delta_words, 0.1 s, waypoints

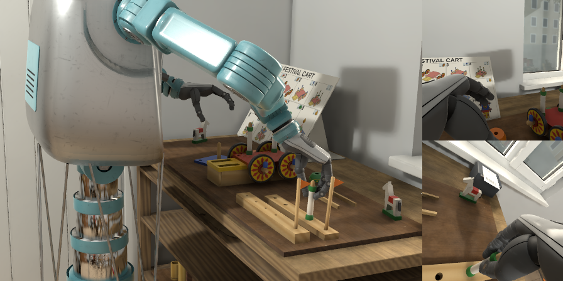R 234 456 1445, 0 100 0, 95 0 -30, 7, tips 15 36 125, 21 56 126, 4 59 126. L 23 384 2020, 52 65 -56, -85 34 -40, 89, tips 15 5 124, 21 -98 125, 4 -99 125. Base. Camera 1307, 0 23 97, 100 -2 0

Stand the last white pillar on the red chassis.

R right 0 tipaway 0 close 7t501512495i500495497m500497498 L right 0 cw 1 open 1t500500500i500499500m500499500 B500499500
